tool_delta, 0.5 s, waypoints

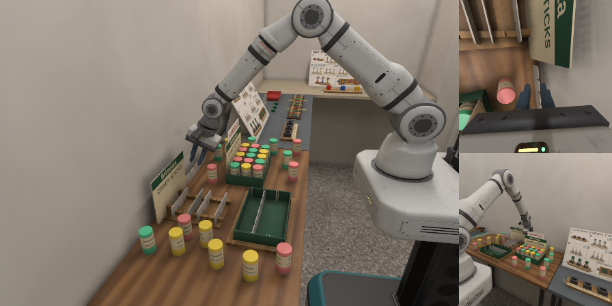R -139 473 884, -36 93 10, -89 -38 25, 20. Base. Camera 569, -2 45 89, 100 4 0

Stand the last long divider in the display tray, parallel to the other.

R499501508498500500500 B500500500
